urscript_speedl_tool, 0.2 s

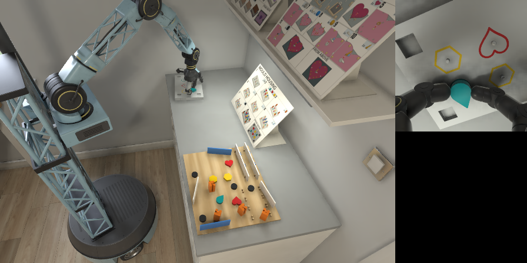R -28 937 1313, 2 100 4, 34 -5 94, 29, tips 0 -28 158, 30 116 164, 0 25 160, -30 115 164. Camera 966, 1 71 70, 100 -1 0

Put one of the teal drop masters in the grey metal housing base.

speedl(in_tool([0.000, 0.000, 0.000, 0.00, 0.00, 0.00]), a=5)
rq_move(205)
set_thumb([0.000, -0.012, 0.002])
set_index([0.000, 0.000, 0.000])
set_middle([0.000, 0.010, 0.000])
set_ring([0.000, 0.000, 0.000])
